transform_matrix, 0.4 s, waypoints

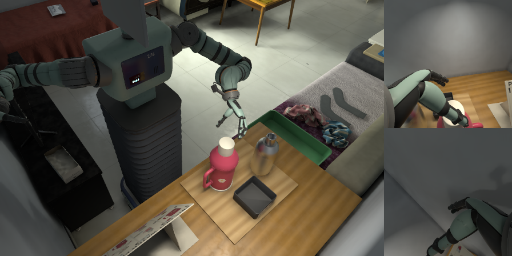R 207 -500 1379, 92 38 -3, 38 -92 -1, 81, tips 13 -10 103, 18 89 104, 3 90 105. L 451 111 1169, 16 -61 -78, -96 -27 1, 80, tips 13 7 104, 18 -86 105, 3 -85 105. Base. Camera 860 -420 1924, -50 43 -75, 63 77 2
right matrix: 0.031 0.385 0.923 0.207 0.002 -0.923 0.385 -0.500 1.000 -0.010 -0.029 1.379; gripper: 0.081; thumb: 0.013 -0.010 0.103; index: 0.018 0.089 0.104; middle: 0.003 0.090 0.105
left matrix: 0.213 -0.964 0.160 0.451 -0.750 -0.266 -0.606 0.111 0.627 0.009 -0.779 1.169; gripper: 0.080; thumb: 0.013 0.007 0.104; index: 0.018 -0.086 0.105; middle: 0.003 -0.085 0.105
base: 0.000 0.000 0.000

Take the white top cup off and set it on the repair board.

right matrix: 0.031 0.385 0.923 0.208 0.003 -0.923 0.385 -0.501 1.000 -0.009 -0.029 1.378
left matrix: 0.246 -0.960 0.135 0.452 -0.838 -0.281 -0.468 0.110 0.487 0.002 -0.873 1.130; thumb: 0.013 0.007 0.105; middle: 0.003 -0.086 0.105
